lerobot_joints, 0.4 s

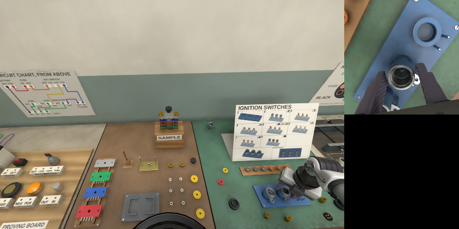R joints 113 94 -107 96 -91 68 -152, 461 -494 48, 6 -6 -100, -70 -71 0, 45. Torso joints 685. Base. Camera 254 -4 685, 75 -4 -66, -5 -100 0
{"j1.pos": 112.9, "j2.pos": 93.6, "j3.pos": -107.3, "j4.pos": 96.3, "j5.pos": -90.5, "j6.pos": 68.4, "j7.pos": -152.1, "grip.pos": 41, "t1.pos": 685.4, "forward.pos": 0.0, "left.pos": 0.0, "turn_left.pos": 0.0}

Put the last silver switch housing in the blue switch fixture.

{"j1.pos": 113.3, "j2.pos": 95.1, "j3.pos": -105.9, "j4.pos": 97.1, "j5.pos": -89.1, "j6.pos": 69.6, "j7.pos": -152.0, "grip.pos": 41, "t1.pos": 685.4, "forward.pos": 0.0, "left.pos": 0.0, "turn_left.pos": 0.0}
